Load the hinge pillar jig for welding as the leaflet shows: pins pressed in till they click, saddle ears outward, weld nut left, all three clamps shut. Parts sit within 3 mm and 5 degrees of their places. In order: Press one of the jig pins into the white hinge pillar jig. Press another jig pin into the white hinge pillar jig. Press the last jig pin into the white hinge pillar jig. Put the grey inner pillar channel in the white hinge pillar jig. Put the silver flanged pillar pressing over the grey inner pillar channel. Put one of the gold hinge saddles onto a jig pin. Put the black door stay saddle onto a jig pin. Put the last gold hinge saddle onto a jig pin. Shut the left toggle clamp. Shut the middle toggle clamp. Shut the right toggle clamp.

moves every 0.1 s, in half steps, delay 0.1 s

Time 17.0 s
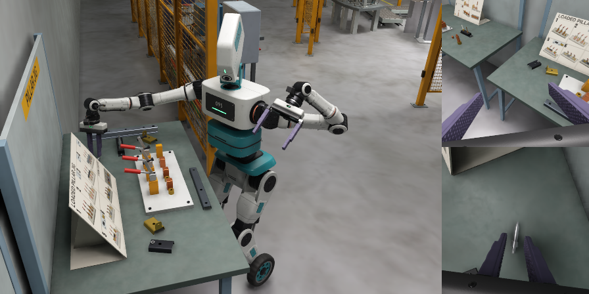C529 R342772711497599484403501523034e402720768 L550697616445560441419481556128e637708679

R499514498
R498528497499502503500
R497534495
R496532497
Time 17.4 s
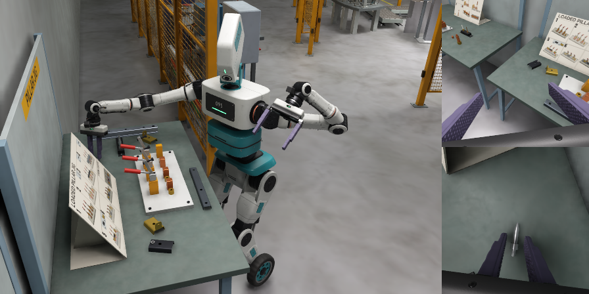C529 R342776710496599484403500524034e402722768 L550697616445560441419481556128e637708679

R498528497
R498522497
R499514498
R499508498
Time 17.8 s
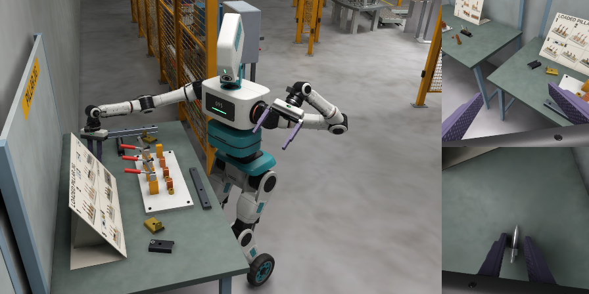C529 R341781710495599484403500524034e403724767 L550697616445560441419481556128e637708679

R499504498
hold
hold
R500500500500502500466
hold
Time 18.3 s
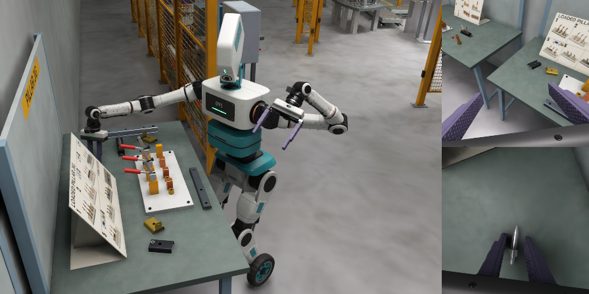C529 R341782709495599484403499524034e403724767 L550697616445560441419481556128e637708679

hold
hold
hold
hold
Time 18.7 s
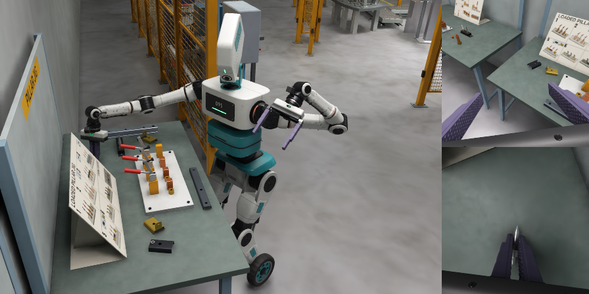C529 R341782710495599484403499525011e403724767 L550697616445560441419481556128e637708679

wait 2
R500488500
R503476501
R504468500500510500500
R507466501500522500500
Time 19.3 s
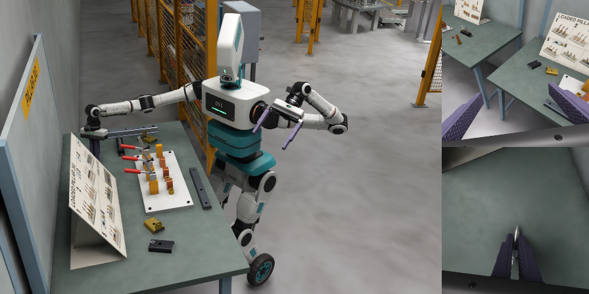C529 R341779710495599484403499526011e402724768 L550697616445560441419481556128e637708679

R510470501500538500500
R514478501500554500500e502512512
R521486500500566500500e504518511
R523490501499574498500e505518509
